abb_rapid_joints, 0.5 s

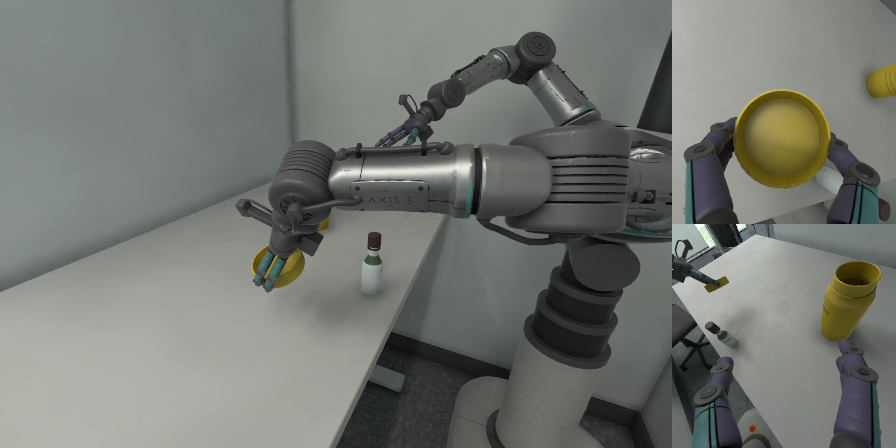R joints 142 19 42 102 -28 -13 83, 407 9 208, 47 63 -62, 74 -67 -11, 83, tips 0 -48 96, 8 49 97, -8 48 97. L joints 114 61 53 57 -43 -60 76, 445 381 108, 47 -35 -81, -2 -92 39, 64, tips 0 36 96, 8 -39 96, -8 -39 97. Torso joints 188. Camera 206 709 336, 39 -83 -39, -90 -43 2
T_ROB_R: MoveAbsJ [142.5,18.6,41.7,101.9,-28.2,-12.7,83.2], vmax, fine, tool0;
T_ROB_R: g_MoveTo 83.2;
T_ROB_R: Set_thumb [0.0,-48.3,96.4];
T_ROB_R: Set_index [7.6,49.1,96.8];
T_ROB_R: Set_middle [-7.6,48.4,97.1];
T_ROB_L: MoveAbsJ [114.3,60.8,53.1,56.5,-42.7,-60.3,76.4], vmax, fine, tool0;
T_ROB_L: g_MoveTo 63.7;
T_ROB_L: Set_thumb [0.0,36.4,96.2];
T_ROB_L: Set_index [7.6,-38.6,96.5];
T_ROB_L: Set_middle [-7.6,-38.6,96.7];
Set_torso [188.5];

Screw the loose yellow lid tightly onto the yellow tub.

T_ROB_R: MoveAbsJ [128.5,19.9,50.2,102.8,-31.7,5.5,77.2], vmax, fine, tool0;
T_ROB_R: Set_thumb [0.0,-49.9,96.0];
T_ROB_R: Set_index [7.6,49.2,96.9];
T_ROB_R: Set_middle [-7.6,49.6,97.1];
T_ROB_L: MoveAbsJ [107.0,55.1,60.6,52.0,-18.4,-73.1,82.2], vmax, fine, tool0;
T_ROB_L: g_MoveTo 48.9;
T_ROB_L: Set_thumb [0.0,-1.5,85.8];
T_ROB_L: Set_index [7.6,-1.7,89.5];
T_ROB_L: Set_middle [-7.6,-4.9,91.7];
